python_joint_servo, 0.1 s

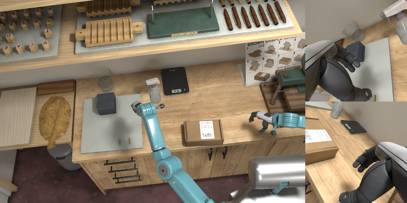R joints 41 76 -35 141 59 -67 59, 397 -245 186, 5 21 -98, 99 10 7, 60, tips 15 9 124, 21 84 126, 4 84 126. L joints 89 16 -36 40 29 -82 19, 705 293 282, 0 0 -100, -98 -21 0, 51, tips 15 -14 124, 22 -80 125, 4 -79 125. Torso joints 383. Base. Camera -90 483 1676, 51 -17 -84, -43 -90 -8
right.servo_j([0.722, 1.333, -0.606, 2.454, 1.023, -1.168, 1.030])
right.gripper.move(0.060)
right.move_thumb(0.015, 0.009, 0.124)
right.move_index(0.021, 0.084, 0.126)
right.move_middle(0.004, 0.084, 0.126)
left.servo_j([1.560, 0.280, -0.622, 0.694, 0.506, -1.429, 0.337])
left.gripper.move(0.051)
left.move_thumb(0.015, -0.014, 0.124)
left.move_index(0.022, -0.080, 0.125)
left.move_middle(0.004, -0.079, 0.125)
torso.move(0.383)
base.move(0.000, 0.000, 0.000)

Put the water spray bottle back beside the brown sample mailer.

right.servo_j([0.732, 1.311, -0.611, 2.445, 1.019, -1.188, 1.025])
right.move_index(0.021, 0.085, 0.126)
right.move_middle(0.004, 0.083, 0.126)
left.servo_j([1.574, 0.269, -0.622, 0.647, 0.508, -1.405, 0.321])
base.move(0.006, 0.006, -0.016)
